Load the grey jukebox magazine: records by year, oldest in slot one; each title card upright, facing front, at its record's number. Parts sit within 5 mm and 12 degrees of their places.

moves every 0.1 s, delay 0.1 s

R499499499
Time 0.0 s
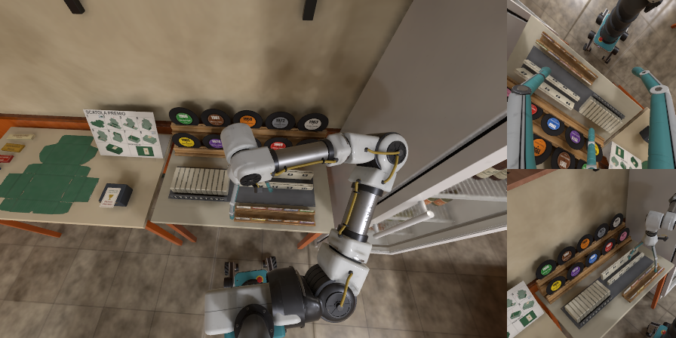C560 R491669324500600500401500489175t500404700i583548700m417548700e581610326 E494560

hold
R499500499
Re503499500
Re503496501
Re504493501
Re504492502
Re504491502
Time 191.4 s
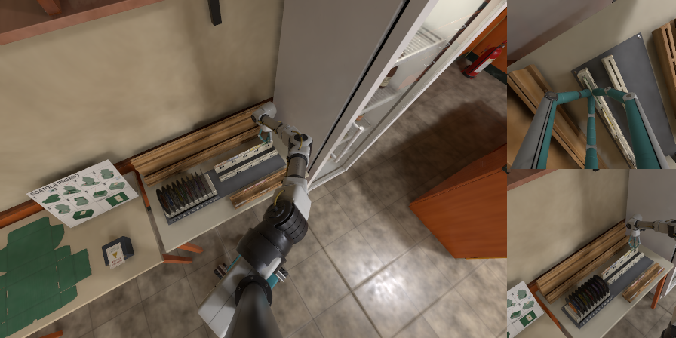C564 R521794444503600495452497412001t500494700i507505701m494503700e549687365 E451564

R500488498t500498499i501501499m498501499
R499481496t500498500i502501500m498502500
R495472486t500492501i507504500m493505501
R491467471t500486501i511506500m489507501
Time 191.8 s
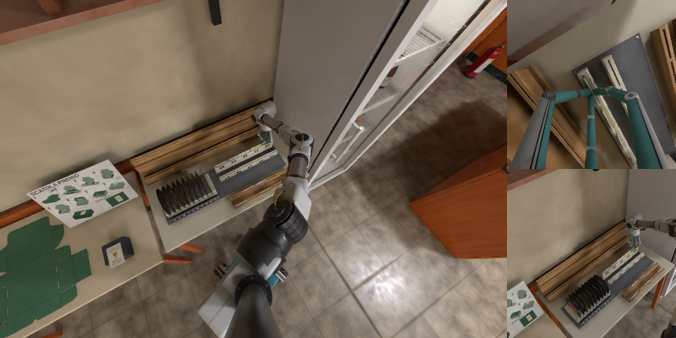C564 R520792444503600495452497412005t500492699i509505700m492504699e550686365 E451564

R484472453m490506500
R480480439501500501500
R476489430501501501500
R474495426
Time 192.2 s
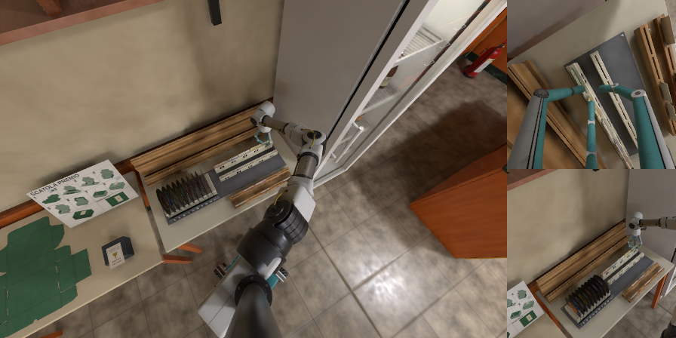C564 R516784434503600496452498412031t500478700i519511700m481511699e562678363 E451564

R473499424500501501500
R473502424500501502500
R473504425
R474505425500501501500
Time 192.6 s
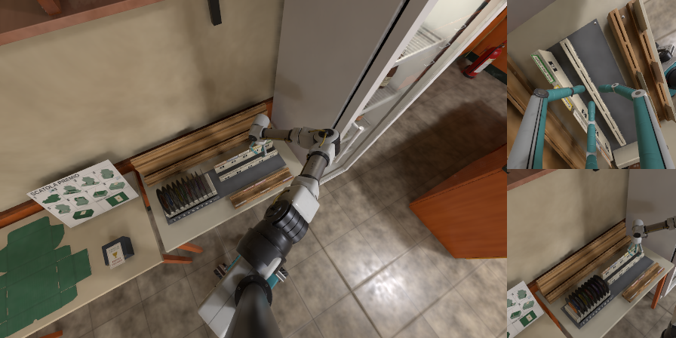C564 R508783412502600498451499413032t500478700i520511700m480511699e572671360 E451564

R474507425501501501500
R474509426501502501500
R474511426
R474514428
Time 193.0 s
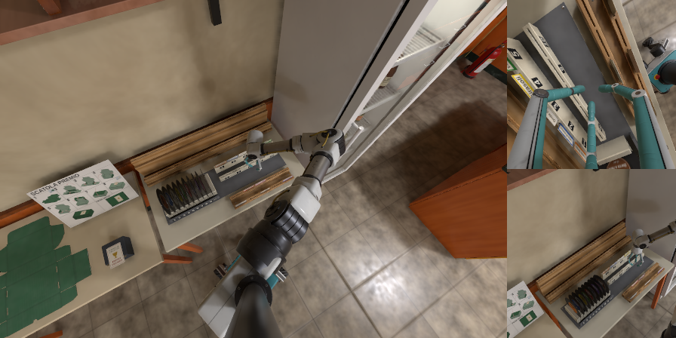C564 R501785390501600499450500413032t500478700i520511700m480511699e575670359 E451564

R476519434500501501500e493519500
R479524443
R486525459
R491523474
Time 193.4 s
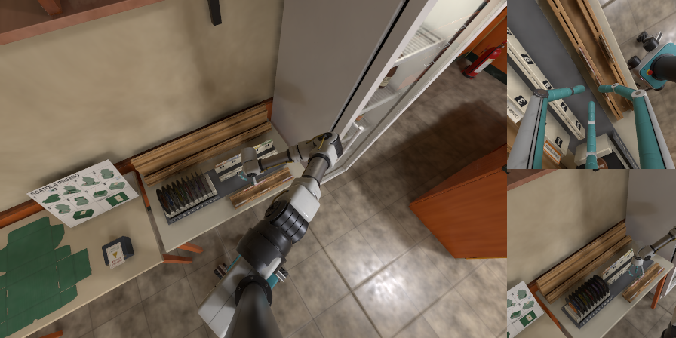C564 R492792368501600500449500414032t500478700i520511700m480511699e572678359 E451564

R496515487
hold
hold
R500500498
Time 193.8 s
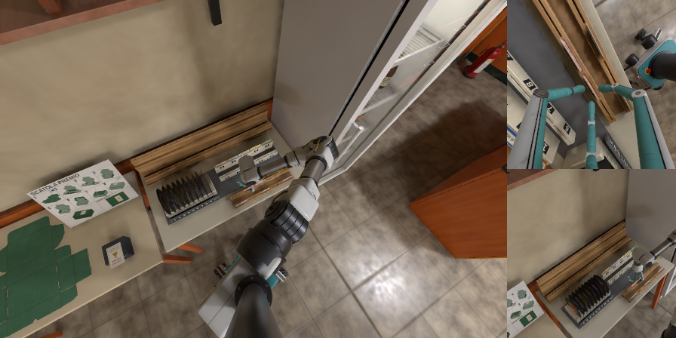C564 R491797363500600500449500414032t500478700i520511700m480511699e571681358 E451564

hold
R500499498501500500500
hold
hold
hold
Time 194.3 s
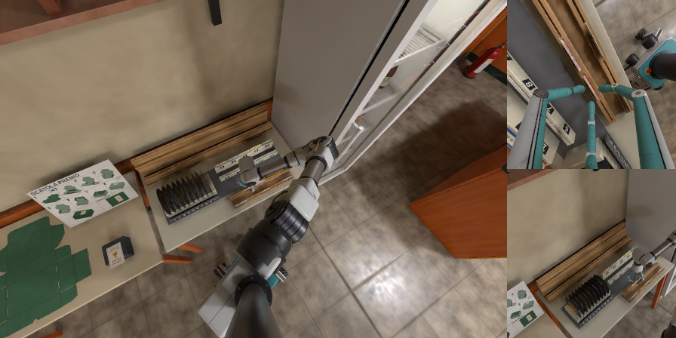C564 R491797363500600500449500414032t500478700i520511700m480511699e571681358 E451564

R500505499t500503500i497498500m502499501
R500511499t500506500i495497500m504498501
R500516499i495497500m504498500
R500518500t500506500i495497500m505497500
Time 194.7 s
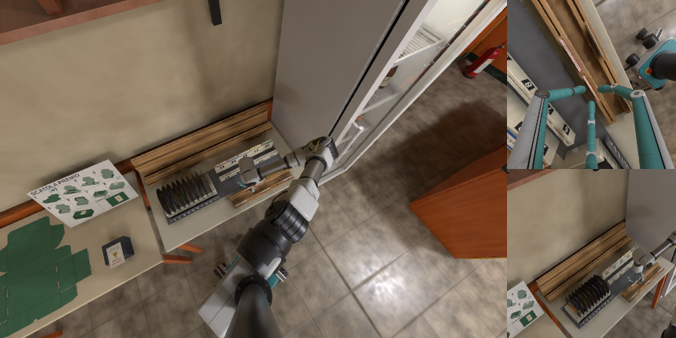C564 R491799363500600500449500414026t500481700i517510700m482510700e571682358 E451564

R500516499t500506500i495497500m505497500
R500512499t500506500i495497500m505497500
Rt500506500i495497500m505497500
Rt500506500i495497500m505497500
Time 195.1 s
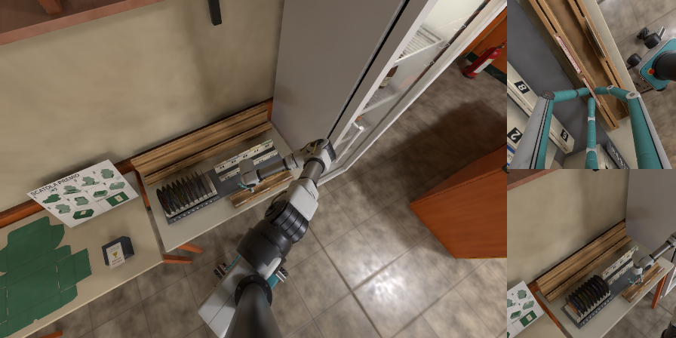C564 R491804363500600500449500414011t500489700i510506700m488507700e570685358 E451564

Rt500506500i495497500m505497500
Ri499499500m505497500
Rt500503499i496498498m503498499
Rt500506497i491494496m507496496
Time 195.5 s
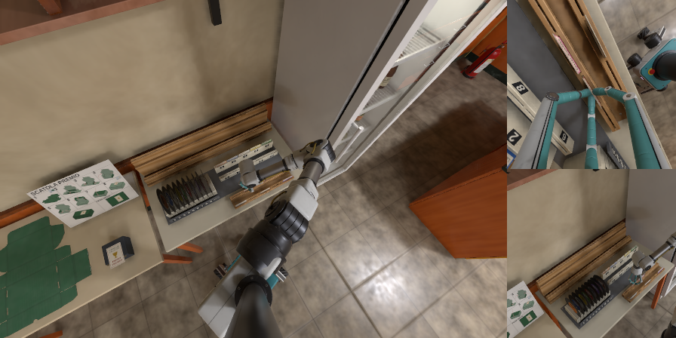C564 R491805364500600500449500414001t500494700i508505701m494504700e569686358 E451564

Rt500510495i485491493m512493493
Rt500512495i484490493m514492493
Ri485491493
Rt500511496
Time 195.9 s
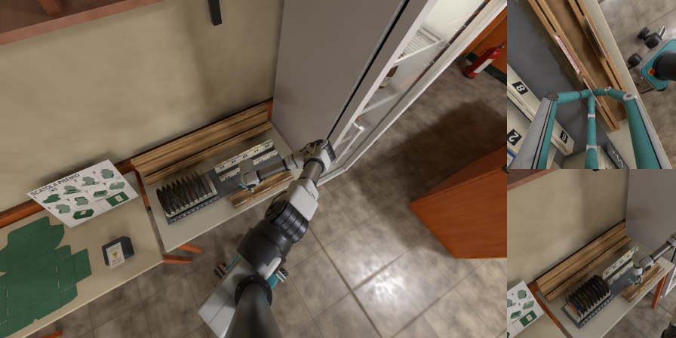C564 R491805364500600500449500414000t500496699i506504700m495503699e569686358 E451564

hold
R500496498
R500489498
R500480499
R496466501
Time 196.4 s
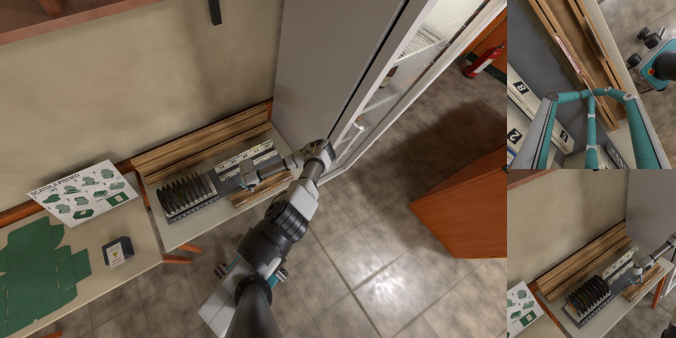C564 R491804363500600500449500414000t500496699i506504700m495503699e570685358 E451564

R490454503500500499500
R476450509500500498500
R462454516499499497500
R449466521499499496500
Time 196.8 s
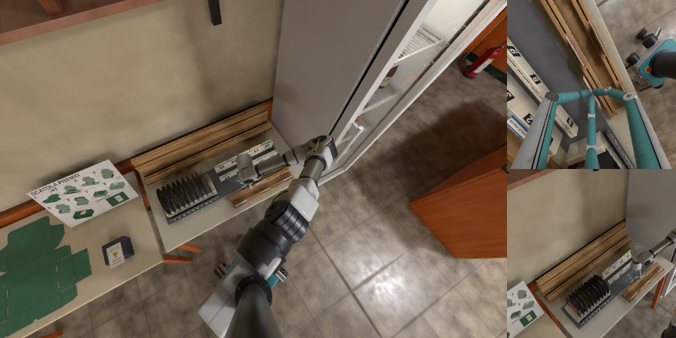C564 R487791366501600501449501414000t500496699i506504700m495503699e570681359 E451564

R441479526499499496500
R437493527499499496500
R438505527500499496500
R448520522500499496500
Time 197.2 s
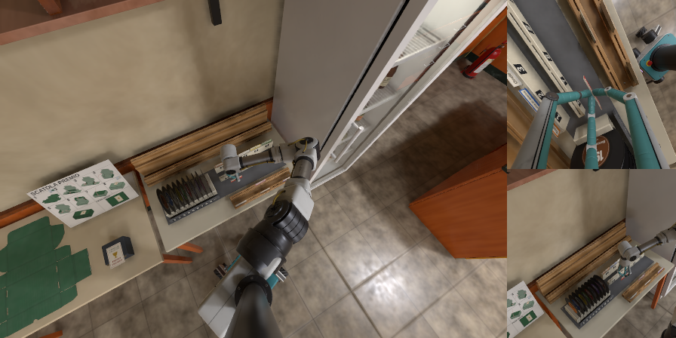C564 R470785373505600499450502414000t500496699i506504700m495503699e557689362 E451564

R461530516
R477531508
R489526503
R496516501501500500500
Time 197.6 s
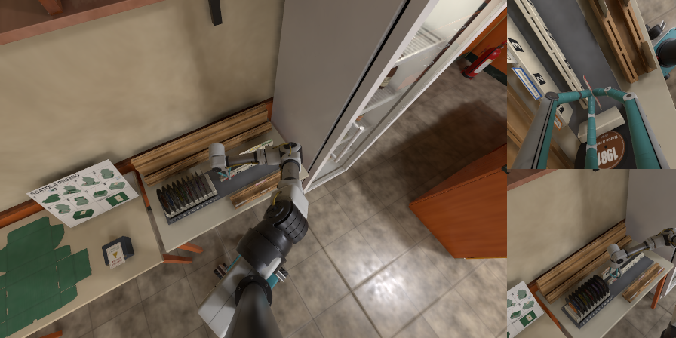C564 R459794379508600499450503413000t500496699i506504700m495503699e541699363 E451564

hold
hold
hold
hold
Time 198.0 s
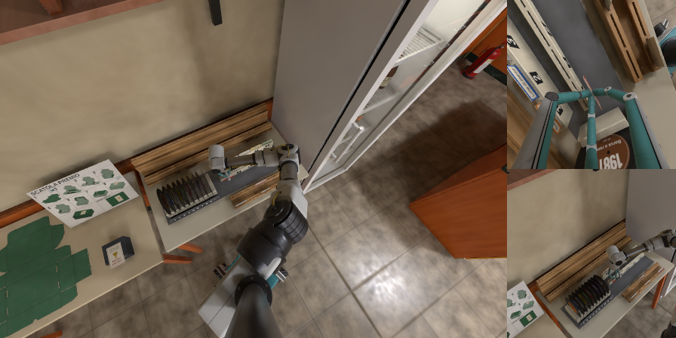C564 R458797379509600499450504413000t500496699i506504700m495503699e539701362 E451564

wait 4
R500499499
hold
hold
R497500503500500499500
R495500507
R491501513500500498500
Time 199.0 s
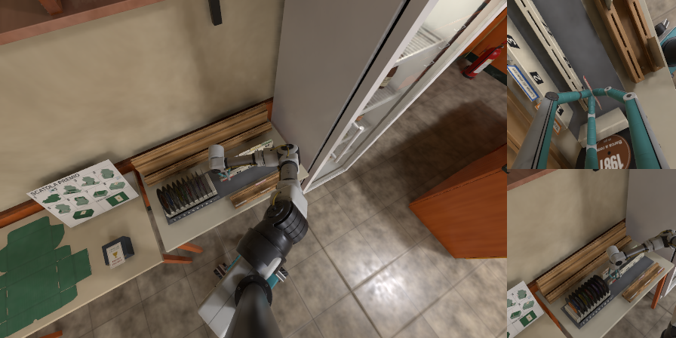C564 R458797380509600499450504413000t500496699i506504700m495503699e539701362 E451564

R489501517500499497500
R488502518
R490502516
R493503510
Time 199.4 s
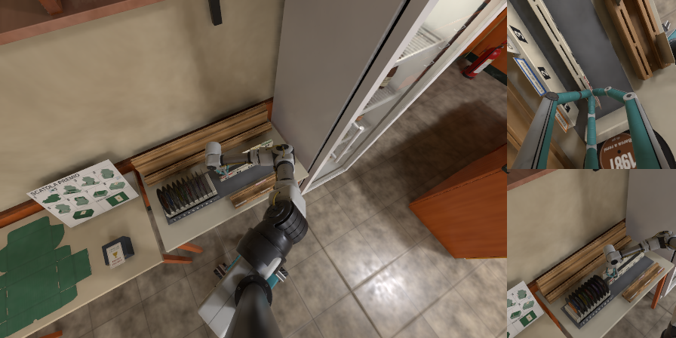C564 R455798385511599499451505413000t500496699i506504700m495503699e533702362 E451564

R496505505
R497506500
R497505498
R498504498499500502500
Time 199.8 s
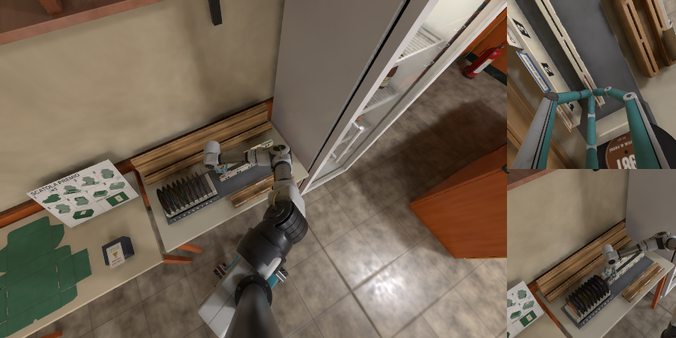C564 R453800387512599499451505413000t500496699i506504700m495503699e530704362 E451564

R501504499498500504500
R504506501497500506500
R505506501497500507500
R504505501
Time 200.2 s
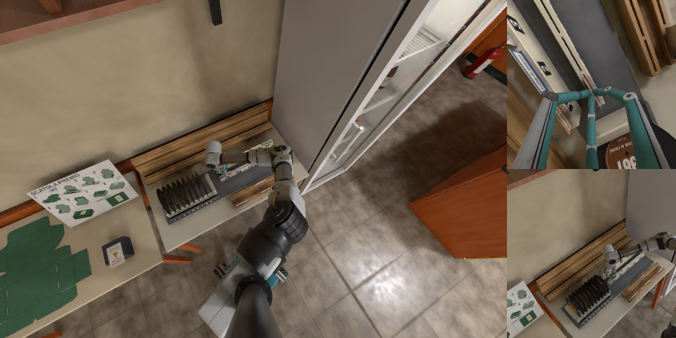C564 R453802387508600497451501413000t500496699i506504700m495503699e531704362 E451564

hold
R501500499499500502500
hold
hold
